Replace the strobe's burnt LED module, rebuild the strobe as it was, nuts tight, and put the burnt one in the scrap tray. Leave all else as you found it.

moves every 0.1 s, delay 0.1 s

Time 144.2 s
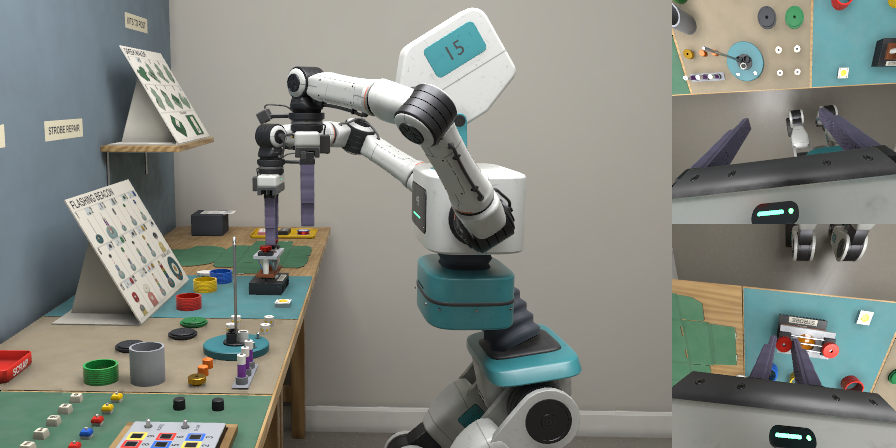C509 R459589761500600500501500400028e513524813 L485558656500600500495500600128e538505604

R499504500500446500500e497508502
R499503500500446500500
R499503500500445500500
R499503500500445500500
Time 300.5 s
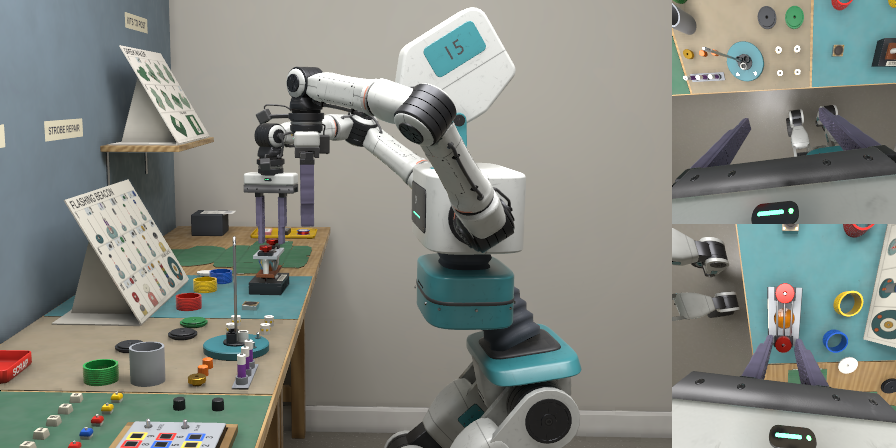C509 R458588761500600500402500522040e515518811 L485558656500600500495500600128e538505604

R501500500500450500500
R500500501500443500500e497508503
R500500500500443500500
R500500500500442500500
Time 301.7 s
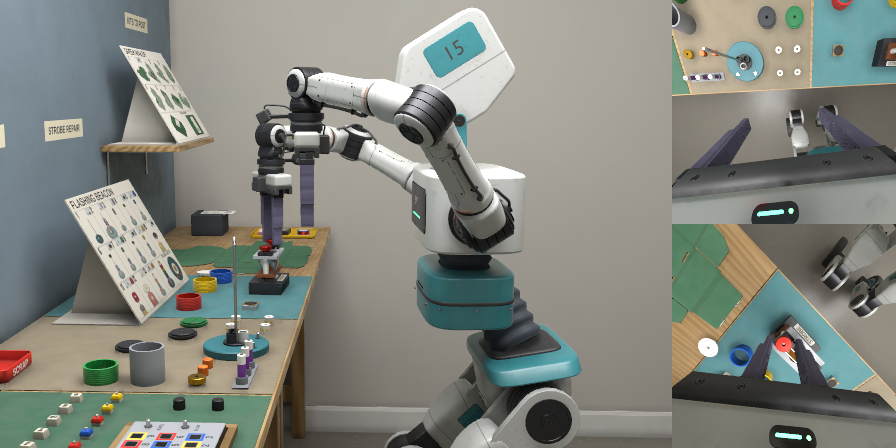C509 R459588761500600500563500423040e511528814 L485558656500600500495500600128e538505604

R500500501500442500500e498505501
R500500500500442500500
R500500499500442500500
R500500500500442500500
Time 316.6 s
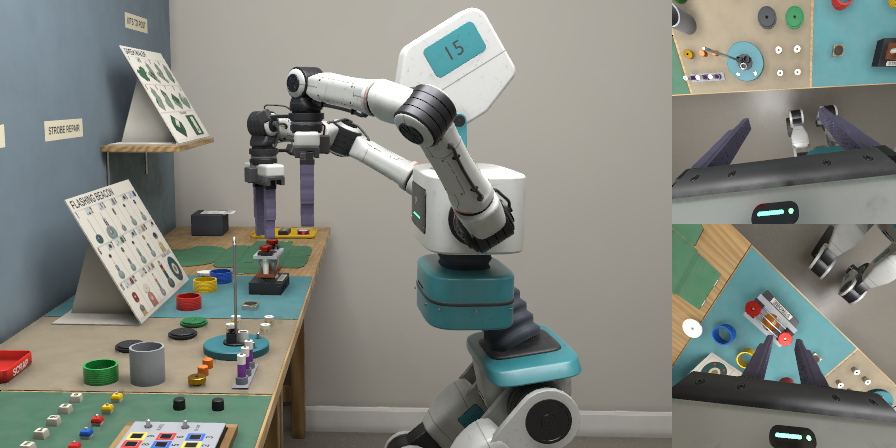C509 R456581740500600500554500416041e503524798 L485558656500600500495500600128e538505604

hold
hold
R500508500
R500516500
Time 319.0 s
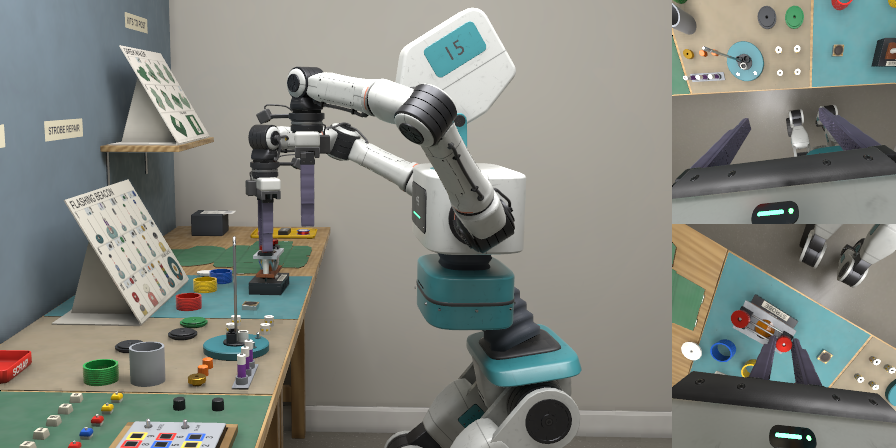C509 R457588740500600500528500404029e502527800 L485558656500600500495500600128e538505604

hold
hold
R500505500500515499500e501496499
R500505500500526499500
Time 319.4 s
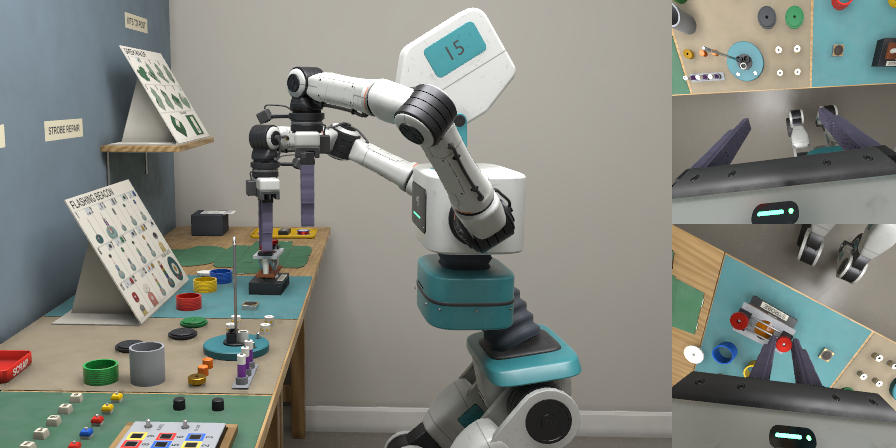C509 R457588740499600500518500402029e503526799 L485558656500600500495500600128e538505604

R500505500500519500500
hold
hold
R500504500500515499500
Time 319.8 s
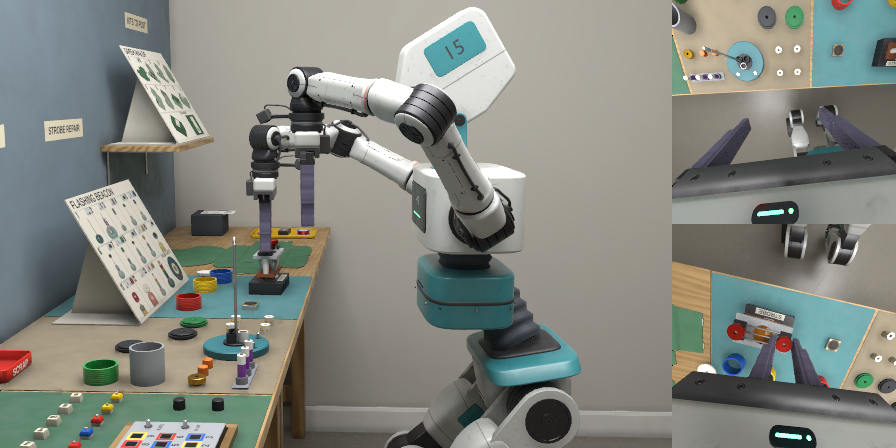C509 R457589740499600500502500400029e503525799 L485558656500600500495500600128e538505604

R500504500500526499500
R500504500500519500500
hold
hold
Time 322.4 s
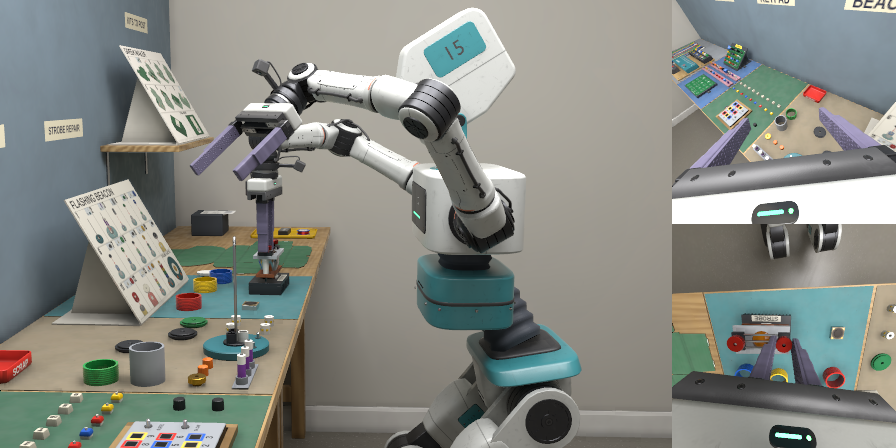C509 R457589740499600500477500403028e503524799 L446531619441560446433500574128e539503605

hold
R499499500 L500500500
R499491500
R500483500
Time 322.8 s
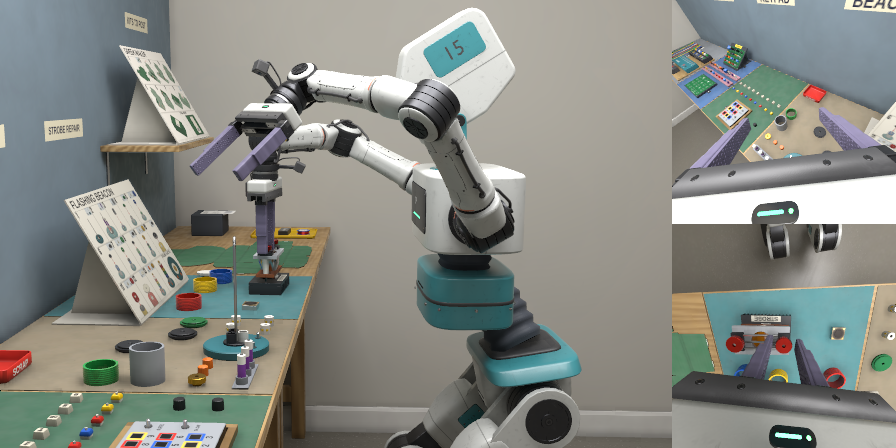C509 R457590740500600500477500403041e503524799 L445531619441560446433500574128e540503605

R500480497
R500482493500497500503
R498488489500487500500
R497494486501475500500
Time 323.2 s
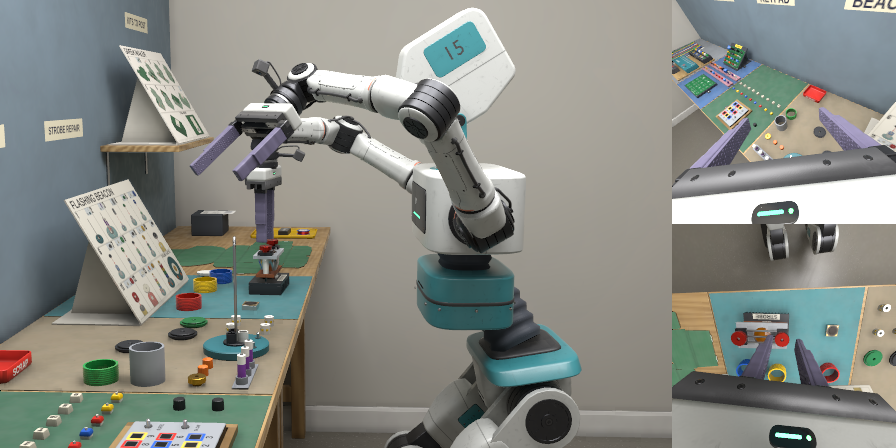C509 R456581738499600500482499402043e503522796 L445531619441560446433500574128e539503605

R496501478500465500500
R496504472500460500500e490504477
R496507476500465500500
R497508481500472500500
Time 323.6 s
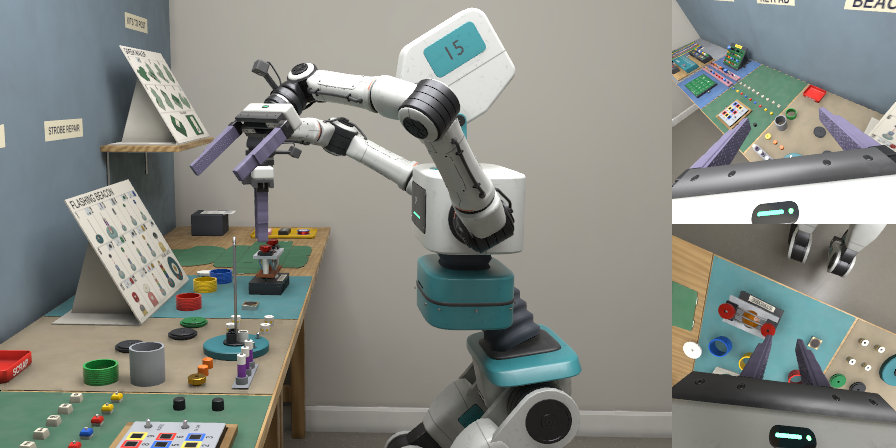C509 R455581729500600500527500404044e500523789 L445531620441560446433500574128e539503605

R497513481500473500500
R496520478500471500500
R496528473499466500500
R495534471499462500500
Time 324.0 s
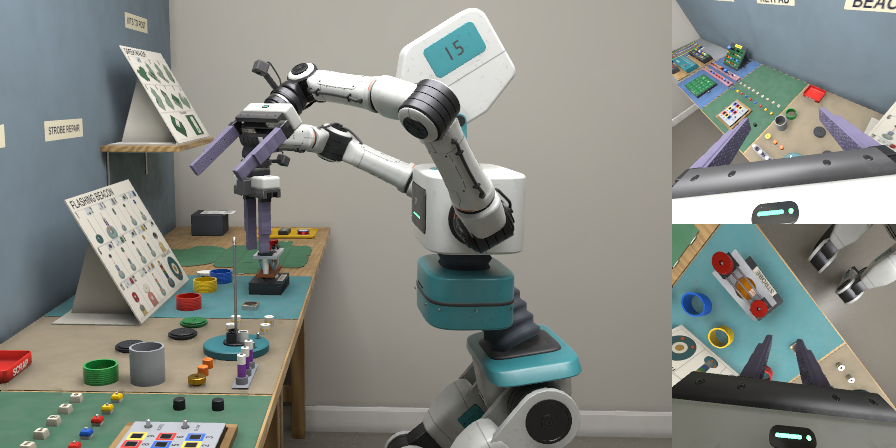C509 R453587720500600500566500425044e496527781 L445531620441560446433500574128e539503605

R495535472500461501500
R496533474500464501500
R497525479499472500500
R498517486499481500500
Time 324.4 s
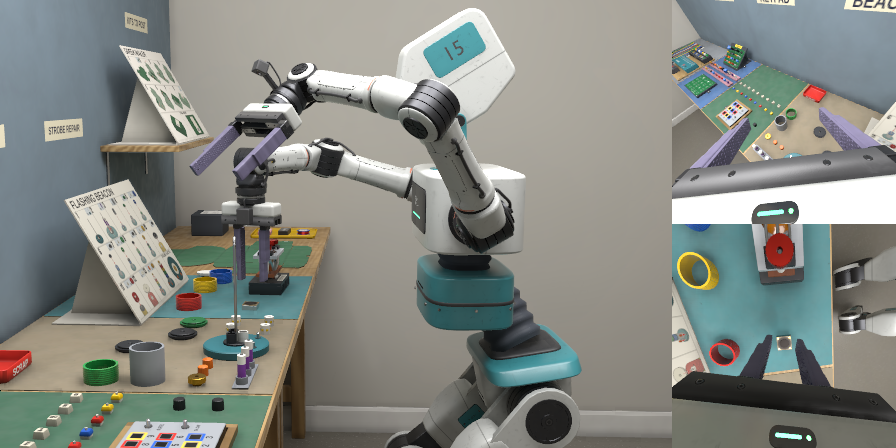C509 R452602708500600500596500473044e492537771 L445531619441560446433500574128e539503605

R498508493500490501500
hold
hold
hold
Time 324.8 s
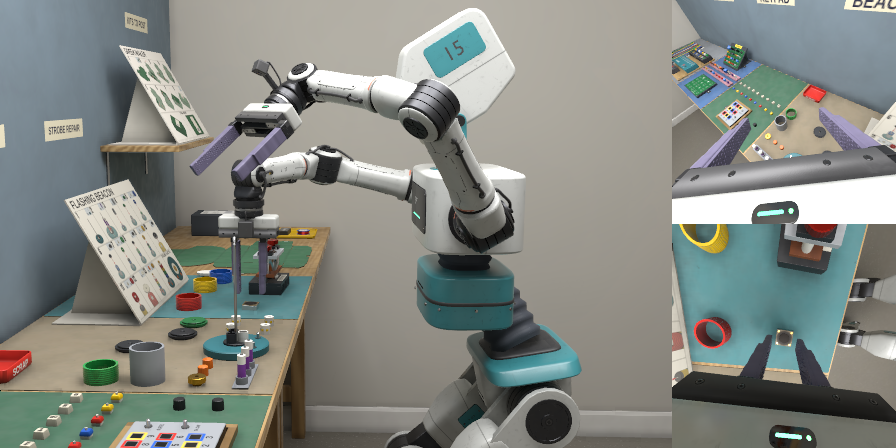C509 R451607704500600500600500491044e491540768 L445531619441560446433500574128e539503605

hold
R500508501
R501517501
R500518500
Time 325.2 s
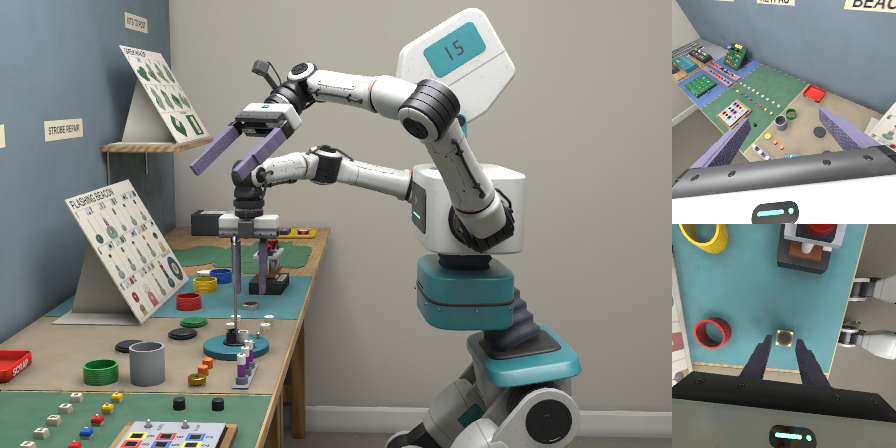C509 R451608704500600500600500491044e491540768 L445531619441560446433500574128e539503605

R500514500
R500508500
R500503500
hold
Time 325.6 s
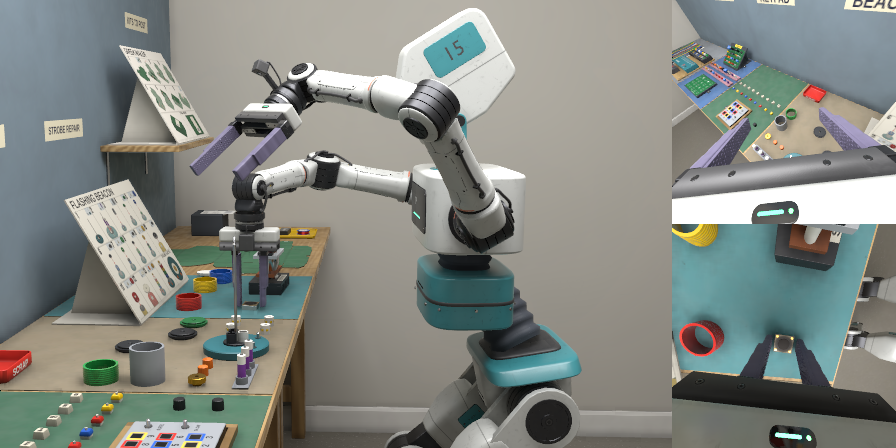C509 R451614704500600500600500491044e490543768 L445531619441560446433500574128e539503605

R500500500500501500460
R500499500500501500460
R500499500500500500460
hold
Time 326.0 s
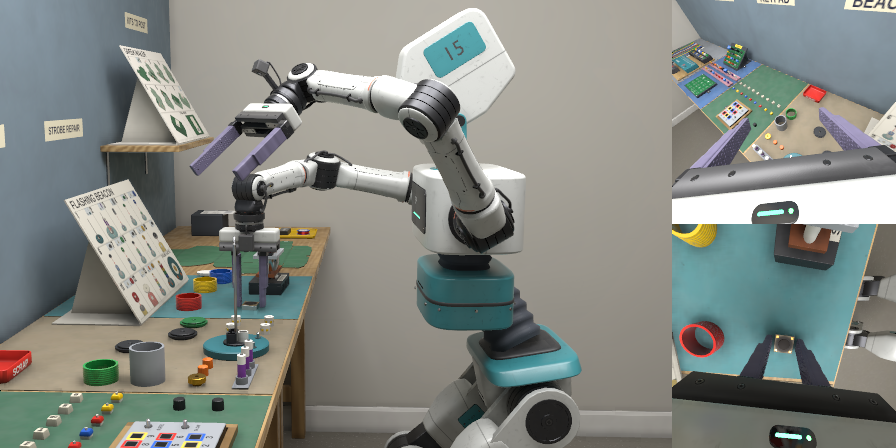C509 R451614704500600500599500490044e490543768 L445531619441560446433500574128e539503605

R500500500
R500500500500500500490
R500500500500500500490
R500500500500500500490
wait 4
R500492500
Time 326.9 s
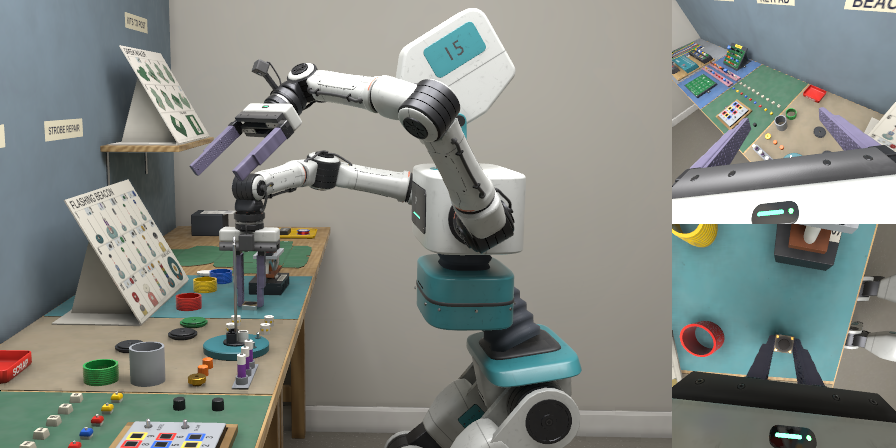C509 R451614704500600500600500490033e490543768 L445531620441560446433500574128e539503605

R500483500
R500472500
R500464500e505481497
R500458500e506478495
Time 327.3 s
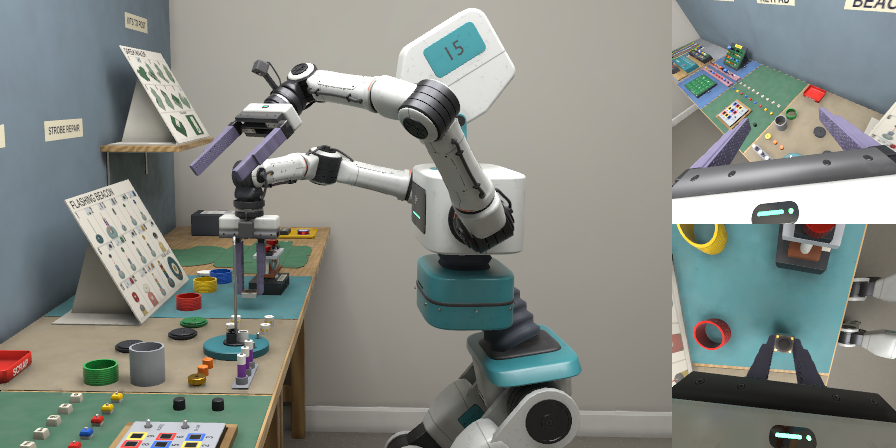C509 R451605704500600500600500490033e491540768 L445531620441560446433500574128e539503605

R500456500e507479493
R500458500
R500462500
R500471500
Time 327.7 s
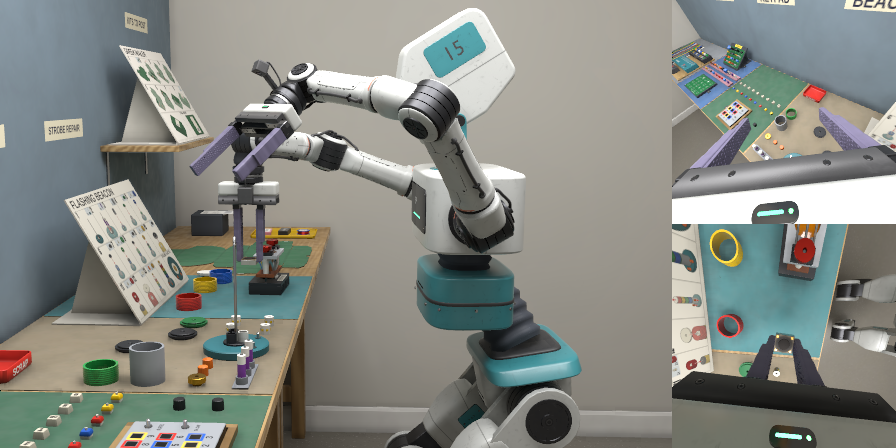C509 R451586704500600500600500490033e494531765 L445531619441560446433500574128e539503605

R500481500
R500491499
hold
R500500500
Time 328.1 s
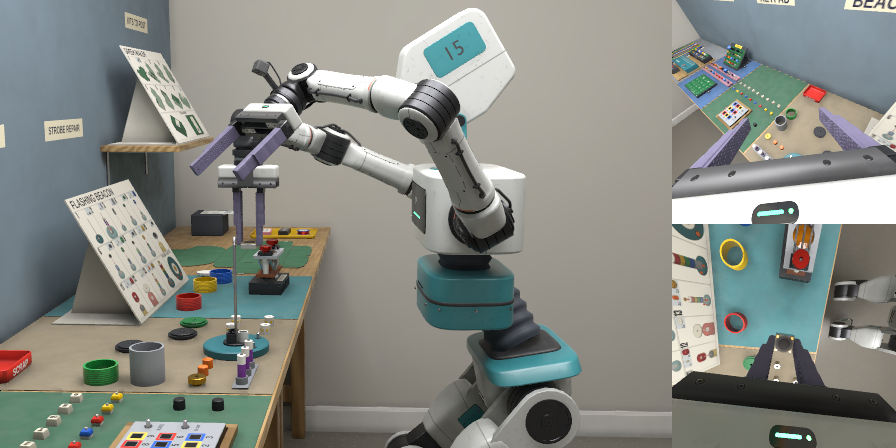C509 R451579704500600500600500490033e495527763 L445531620441560446433500574128e539503605

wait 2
R500498500 L500498500
R500493500e500492501 L500493500e500492499
R500484500e500483501 L500484500e500483499
R500478500e500478500 L500478500e500479500
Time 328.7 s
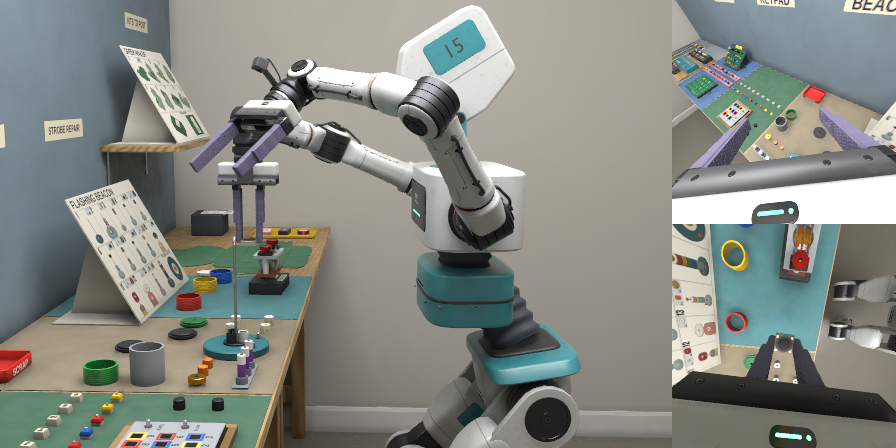C509 R451576704500600500600500490033e495526763 L445528619441560446433500574128e539501605

R500474500e501478499 L500474500e500479501
R500475500e501478499 L500476500e500479501
R500478500e500479500 L500479500e500479500
R500480500e500479500 L500479500e500479500
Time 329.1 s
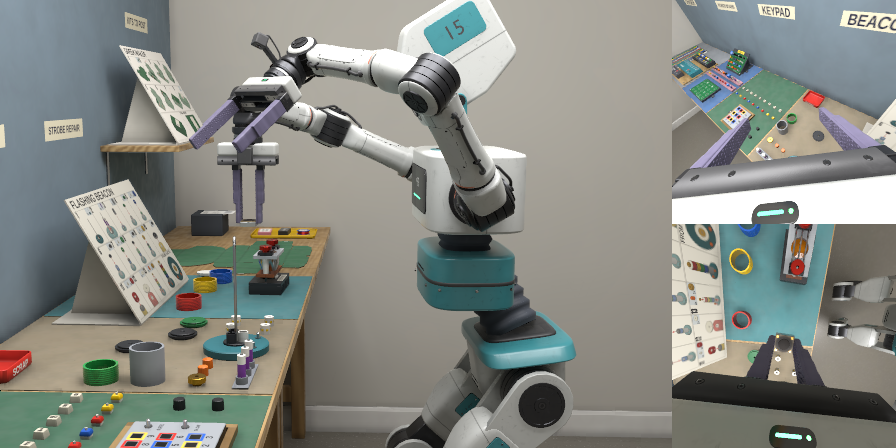C509 R451565704500600500600500490033e496516762 L445518619441560446433500574128e539492605

R500481500e500480501 L500481500e500480500
R500483500e500481501 L500482500e500481499
R500487500e499483502 L500487500e500482498
R500494500e499491502 L500495500e500490498
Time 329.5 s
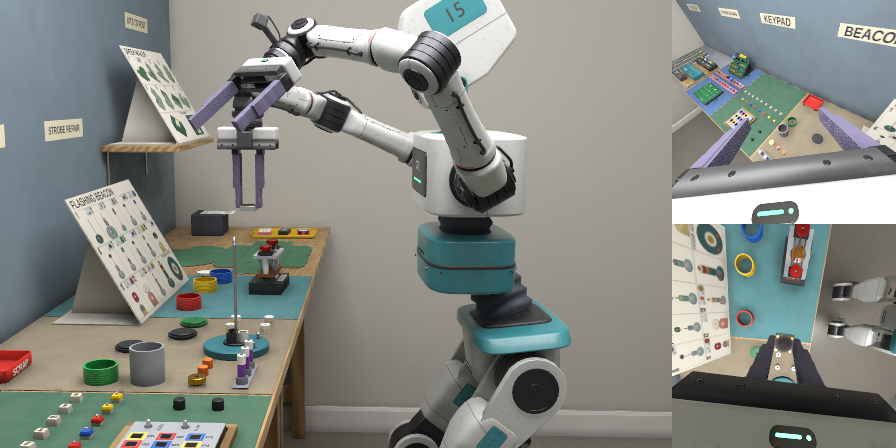C509 R451557704500600500600500490033e495507763 L445509619441560446433500574128e539483605

hold
hold
hold
hold
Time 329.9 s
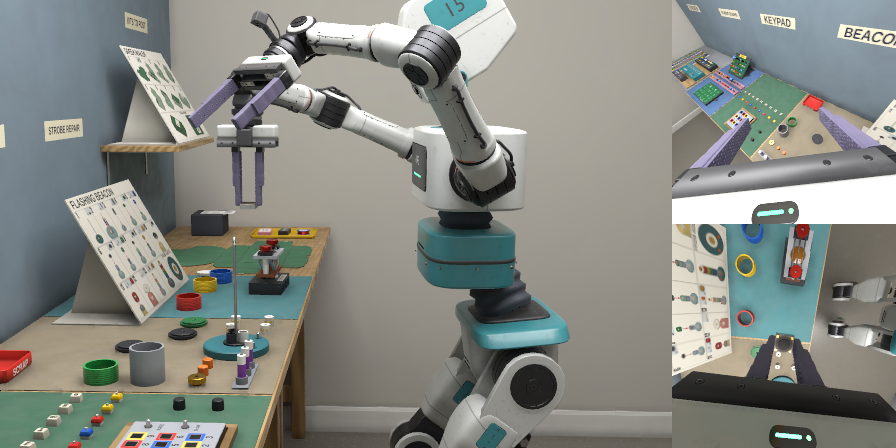C509 R451557704500600500600500490033e495505763 L445509619441560446433500574128e539480605

hold
B500500504
B500500512
B500500521
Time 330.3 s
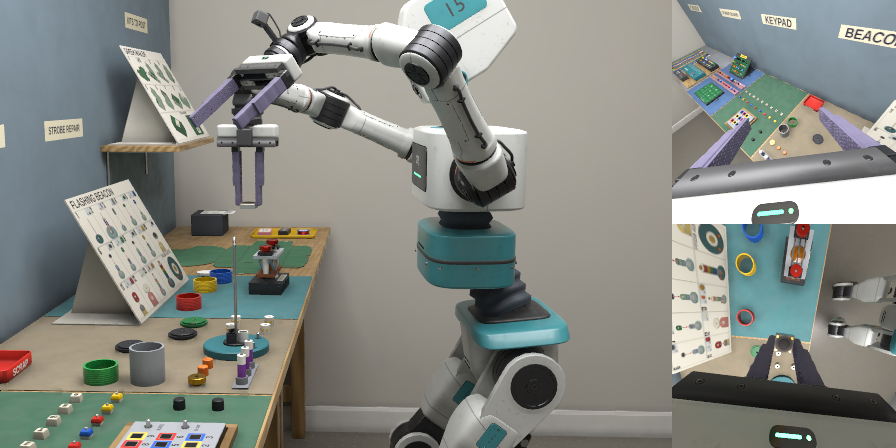C509 R451556703500600500600500491033e495505763 L446509618441560446432500573128e540480605

R500500499 B500500530
R500500499 L501500499 B500500537
B500500545
B500500552
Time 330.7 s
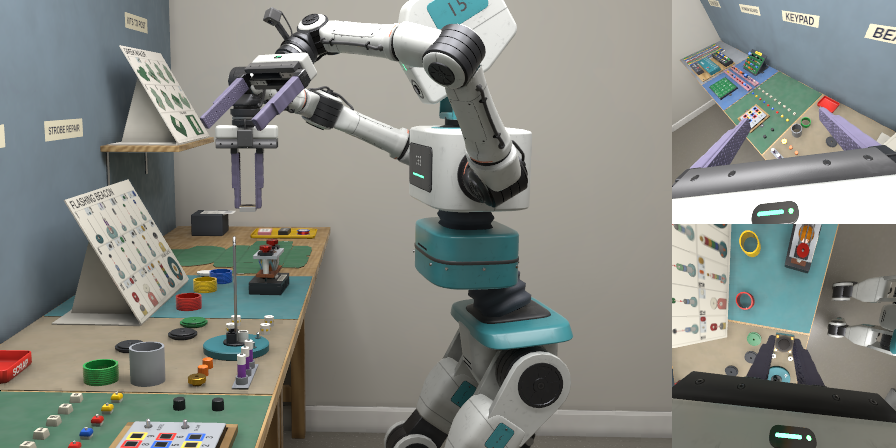C509 R452556690500600500600500501033e491505755 L456509605447560440425500566128e549480601

B500500558
R500499499 L501499499 B500500564
B500500569
R501500499 B500500573
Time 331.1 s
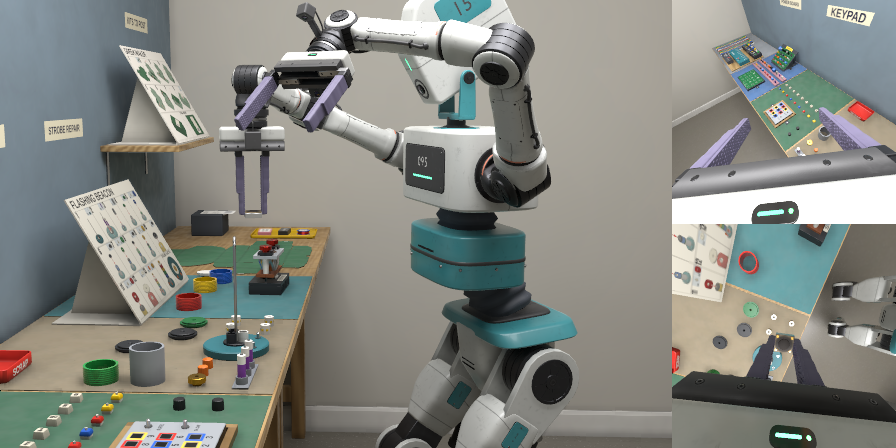C509 R458556666500600500598500519033e484505738 L478508583459560431414500551128e569480597

L500500500 B500500576
B500500578
B500500579
B500500580
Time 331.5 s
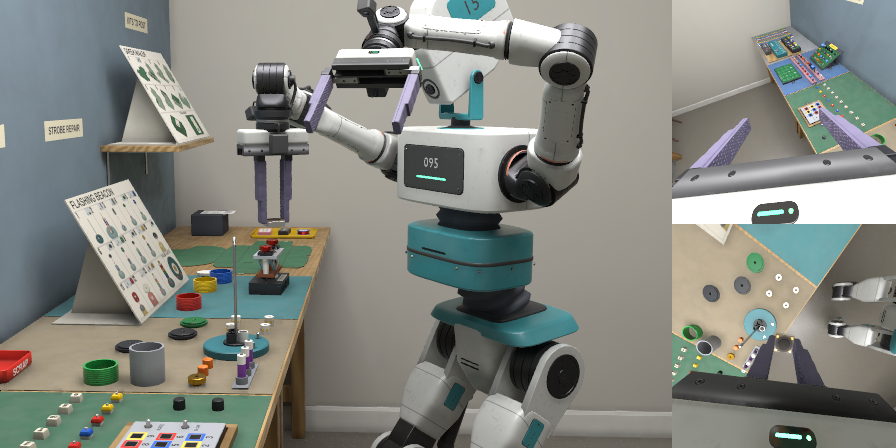C509 R472556638500600500591500542033e480505714 L510509562476560424404500530128e595480597

R500499500499499499500 B500500580
B500500578
R500500500500500500500 L500500500500499500500 B500500575
B500500572
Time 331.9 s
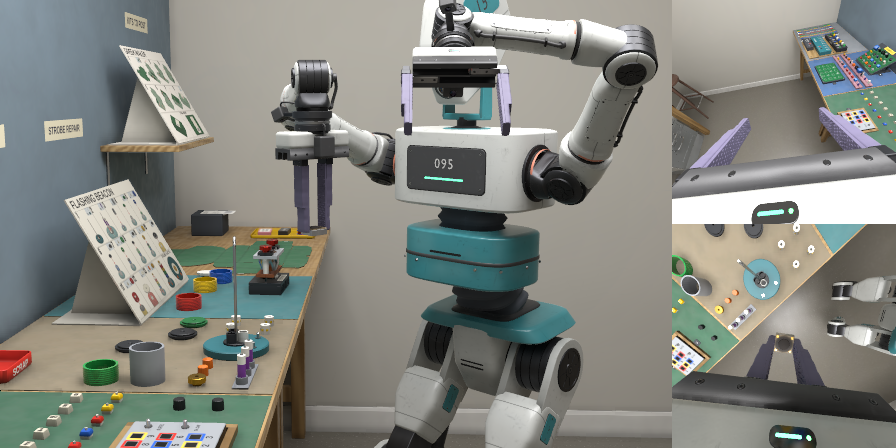C509 R493556613501600500577500564033e482505689 L548509549496560420400500505128e622480604

B500500569
B500500564
B500500557
L499500501 B500500551
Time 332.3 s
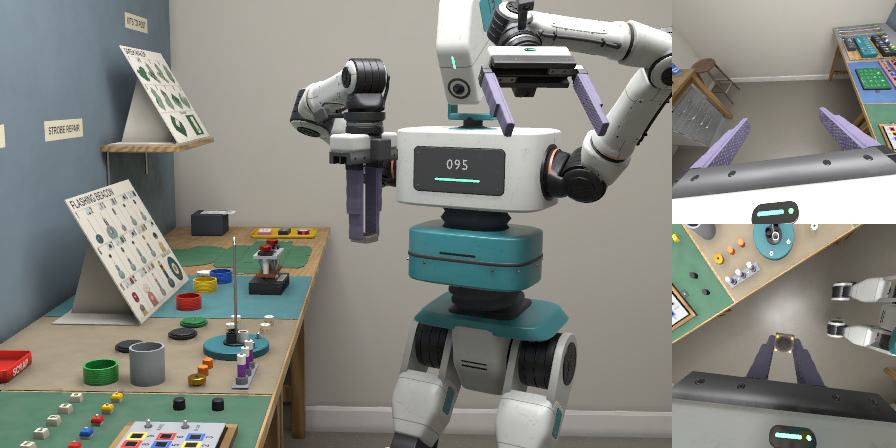C509 R515556597500600500563500578033e489505668 L582509546513560421401500484128e644480615

B500500544
R499500501 B500500537
L499500500 B500500529
B500500520
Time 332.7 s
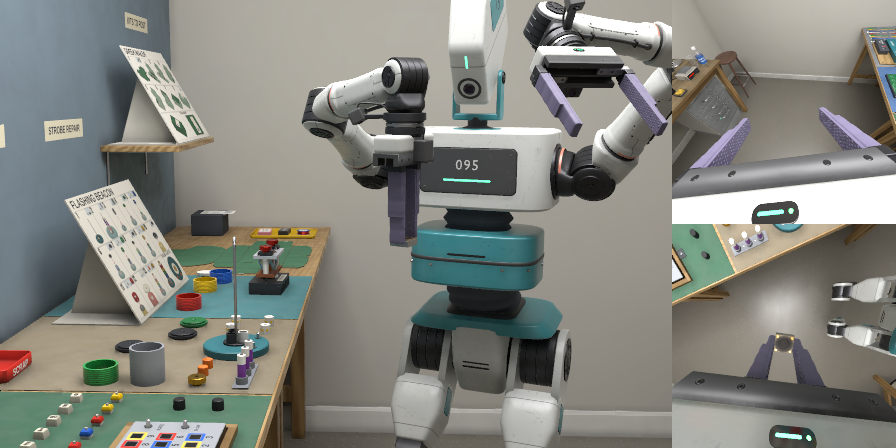C509 R529556589500600500552500586033e495505656 L603509547523560423404500471128e656480625

B500500512
R499499500 L499500500500501500500 B501500504
B507500500
R499500500 L499499500500500500500 B517500499
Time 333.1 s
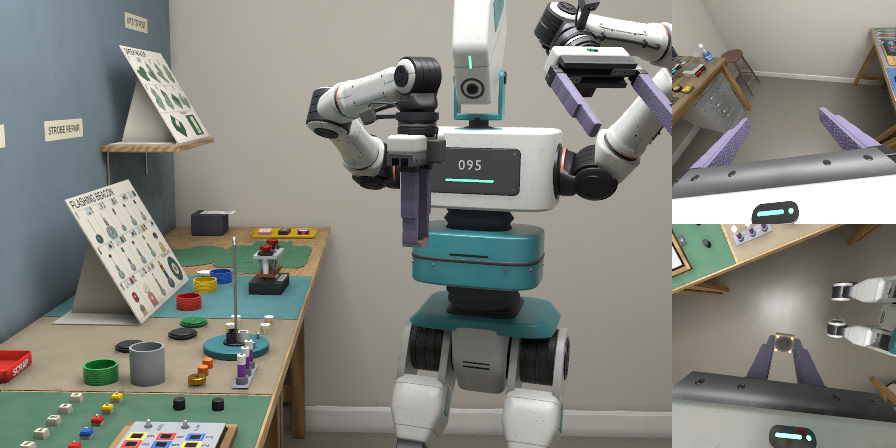C509 R532556587500600500549500587033e497505651 L607508547524560424405500469128e659480627

B528500500
L499502497 B538500501
B546500501
B553500500
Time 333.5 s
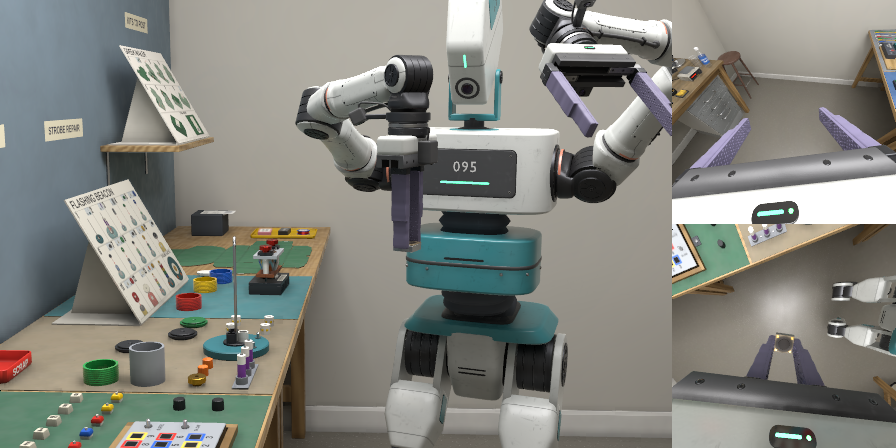C509 R528556575500600500549500587033e493505642 L603508535525560424405500469128e655480617

B559500500
B563500500
B565500501
B566500501
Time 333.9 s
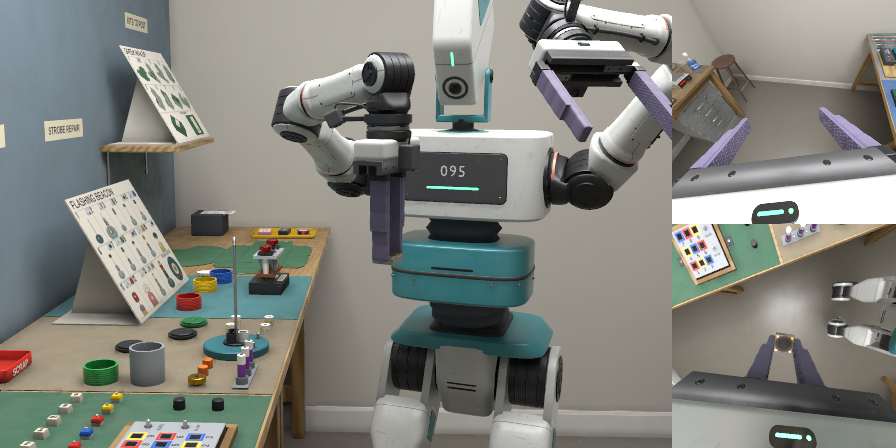C509 R518556550500600500549500587033e484505618 L593509510525560424405500469128e646480593

B564500500
B560500500
B556500500
B550500500
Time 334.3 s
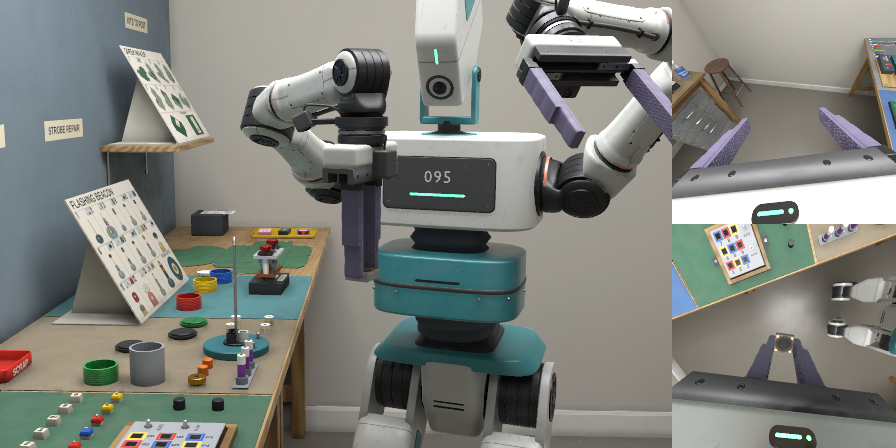C509 R508556524500600500549500587033e473505591 L583509484525560424405500469128e636480567

B542500500
B532500500
B522500500
B512500500
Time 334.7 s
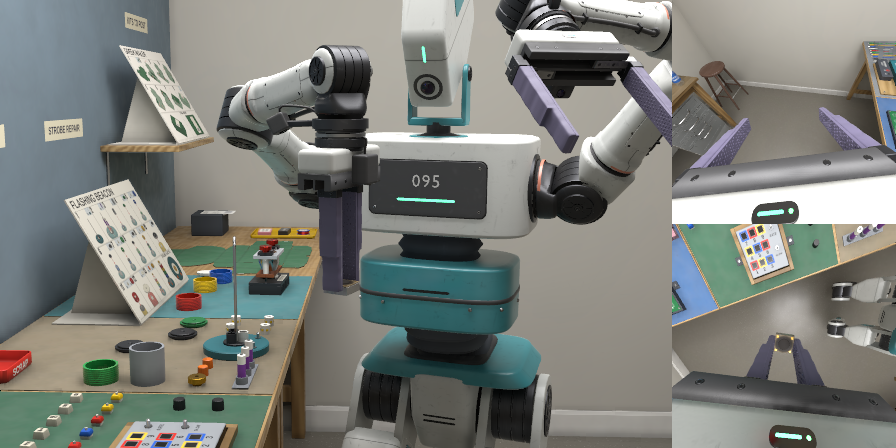C509 R502557507501600500549499587033e467505573 L577509467525560424405500469128e629480549

hold
hold
hold
hold
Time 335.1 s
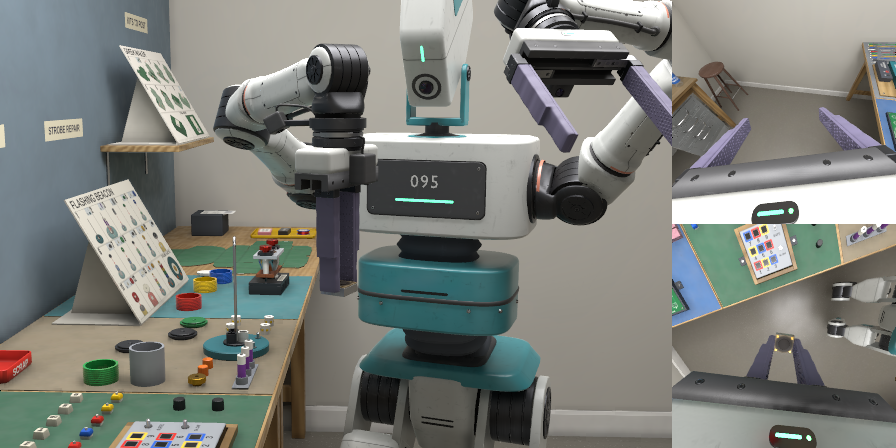C509 R501556506500600500549500587033e466505570 L576508466525560424405500469128e628480546

hold
R491502505500499500500
R482505512500498500500
R470509519500497500500
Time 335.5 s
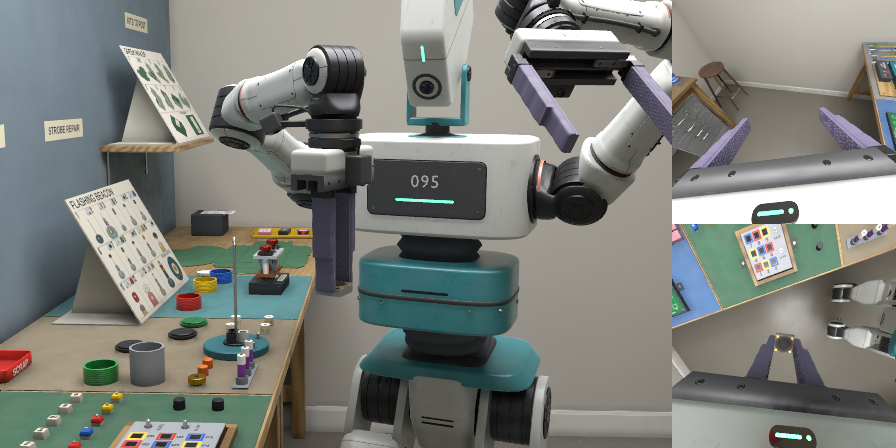C509 R499557507500600500548500588033e464505571 L576509466525560424405500469128e628480546

R462511523500497500500
R457512526501496500500
R456512527501496500500
R456512527501496500500
